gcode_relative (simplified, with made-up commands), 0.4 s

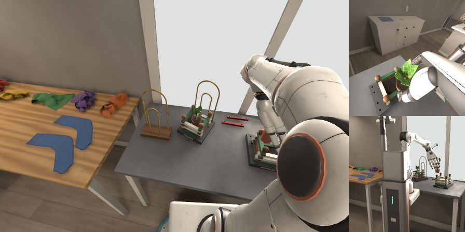R 411 -249 233, 21 -31 -93, -91 -40 -8, 106, tips 20 19 177, 30 94 178, 6 198 162, -23 190 154, -50 167 130. Base. Camera 22 160 689, 71 3 -70, 4 -100 0

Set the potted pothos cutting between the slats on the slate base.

G91 G1 X8.1 Y-48.3 Z-29.4 A-0.1 B-0.3 C-2.1 S90.7
